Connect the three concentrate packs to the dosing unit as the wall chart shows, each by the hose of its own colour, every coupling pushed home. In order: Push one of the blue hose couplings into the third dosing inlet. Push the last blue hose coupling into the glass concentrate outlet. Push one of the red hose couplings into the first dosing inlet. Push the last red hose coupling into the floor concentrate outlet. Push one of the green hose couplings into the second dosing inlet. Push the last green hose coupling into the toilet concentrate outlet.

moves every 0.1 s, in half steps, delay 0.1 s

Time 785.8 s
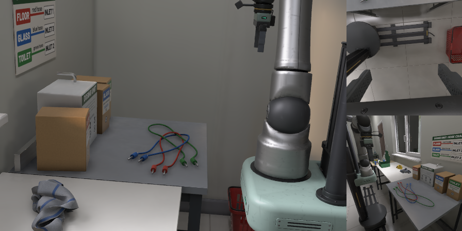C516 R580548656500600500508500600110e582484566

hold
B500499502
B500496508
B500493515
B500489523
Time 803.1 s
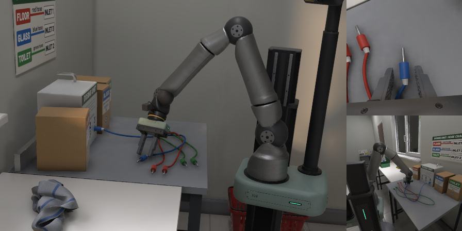C516 R481645623474582449411500546034e558531642

hold
hold
R500500500500500500466
hold
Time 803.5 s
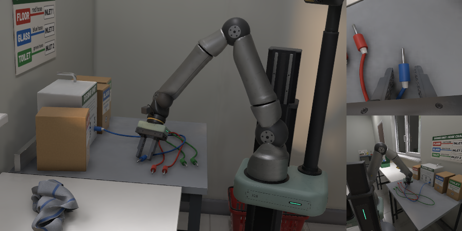C516 R480647622474582449411500545034e556532643

hold
hold
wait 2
R500490503
R498478507500504500500
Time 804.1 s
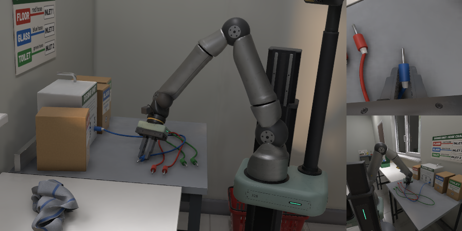C516 R480647622474582449411500545016e556532643

R494460518500514500500
R489444529500524500500
R484440545500530500500
R480446562500536500500
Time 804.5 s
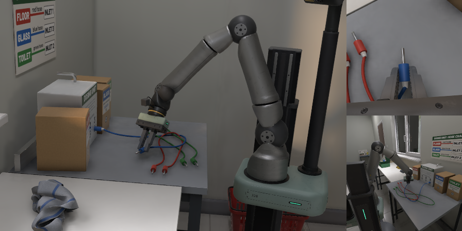C516 R479637627468582453418500557016e565528639

R476466580500540500500
R473482592500540500500
R470492602500540500500
R472498603500540500500
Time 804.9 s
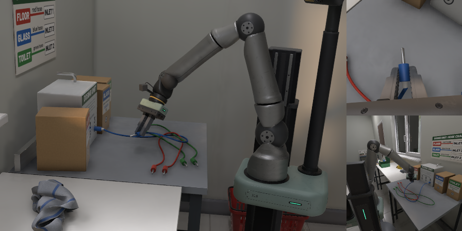C516 R473630646455582464438501579016e567528640

R472500603500540500500
R471500606501540502500
R471500606501540502500
R473500605500540500500e480514526
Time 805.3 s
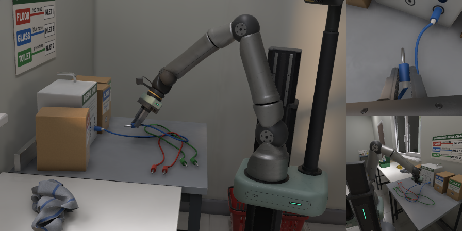C516 R468630666447582477462501592016e564529644

R471500599502538499500e477514526
R467504591503538500500e470516521
R464512571501534502500e464520513
R459518552500528500500
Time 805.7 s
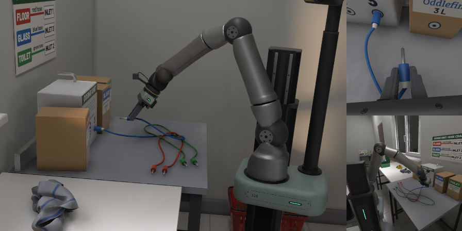C516 R462630689443582494491500600016e558533649

R455524533500524500500
R457524523503522500500
R468518515503516500500
R479512506500510500500
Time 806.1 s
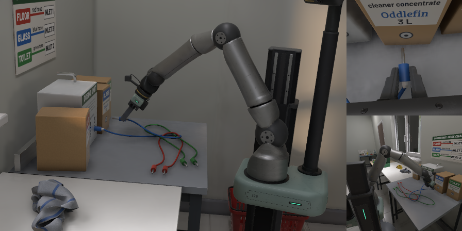C516 R453635698443582506510500599016e548538650

R492506503
hold
R500500500
hold
